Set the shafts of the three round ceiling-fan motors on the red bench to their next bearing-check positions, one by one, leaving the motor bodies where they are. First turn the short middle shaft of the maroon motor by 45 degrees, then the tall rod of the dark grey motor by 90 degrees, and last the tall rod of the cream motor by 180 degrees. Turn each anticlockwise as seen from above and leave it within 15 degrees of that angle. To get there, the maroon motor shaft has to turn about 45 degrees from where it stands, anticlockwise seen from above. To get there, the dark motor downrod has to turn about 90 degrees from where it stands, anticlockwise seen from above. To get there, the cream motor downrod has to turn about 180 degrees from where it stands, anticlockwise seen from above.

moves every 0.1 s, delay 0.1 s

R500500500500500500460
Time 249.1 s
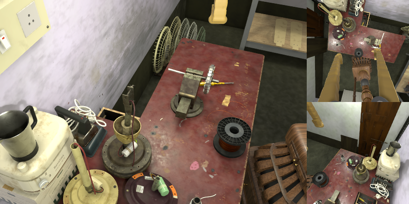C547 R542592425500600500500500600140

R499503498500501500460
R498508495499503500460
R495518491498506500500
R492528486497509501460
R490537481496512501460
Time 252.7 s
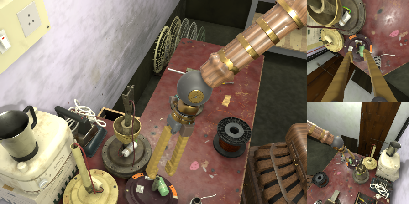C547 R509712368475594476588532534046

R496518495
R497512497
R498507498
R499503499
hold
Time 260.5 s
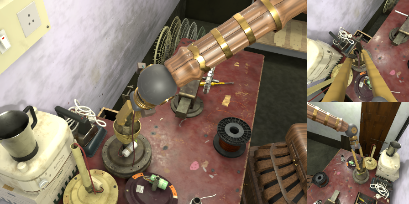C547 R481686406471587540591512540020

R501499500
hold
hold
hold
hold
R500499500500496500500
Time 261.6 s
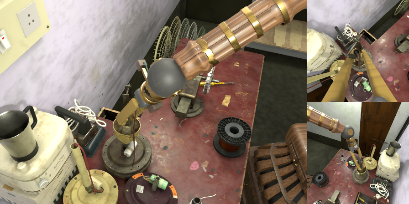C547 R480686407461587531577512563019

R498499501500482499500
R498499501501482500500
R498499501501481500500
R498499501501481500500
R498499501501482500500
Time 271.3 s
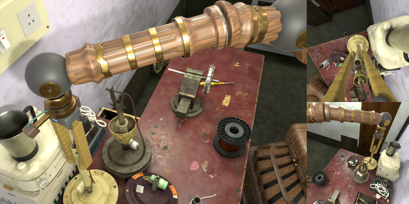C547 R450680361500600500405500532021

R501500500500459500500
R501500500500459500500
R501500500500459500500
R501500500500460500500
R501500500500461500500
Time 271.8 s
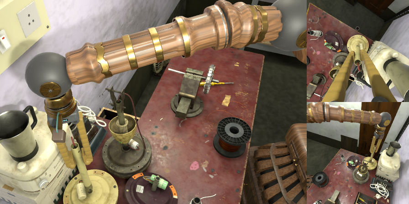C547 R450680361500600500411500455021

R501500500500468500500
R501500500500477500500
R501500500500488500500
hold
hold
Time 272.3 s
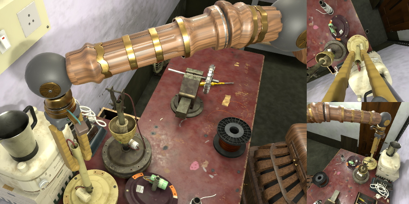C547 R450680361500600500439500421021

hold
R501500500500500500516
hold
hold
hold
hold
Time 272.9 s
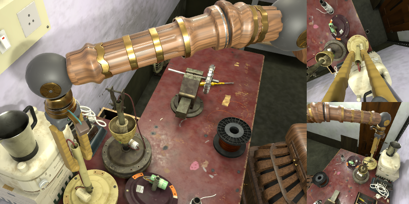C547 R450680361500600500439500421032

R500499500
R500499500500501500540
R503499498500501500540
R508498494500500500540
R516495487500500500535
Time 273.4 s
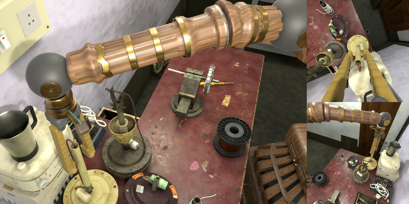C547 R451680360500600500438500421054

R525494480500500500500
R532491474
R537490471
R536490471
R532492474
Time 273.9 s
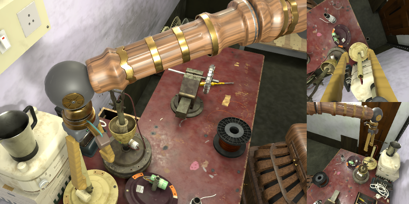C547 R467676347500600500439500421084

R524494481
R516495487
R508498494
hold
hold
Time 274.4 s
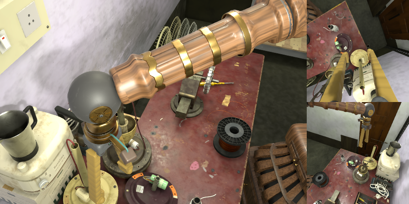C547 R477673340500600500438500421084

R500500500
hold
hold
hold
hold
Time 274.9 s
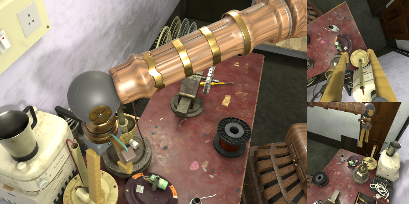C547 R477674340500600500439500421084

hold
hold
hold
hold
hold
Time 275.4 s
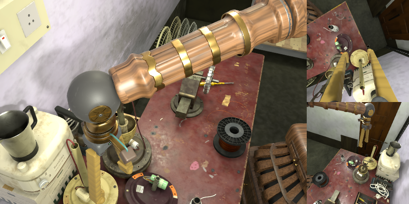C547 R477674340500600500439500421084

done
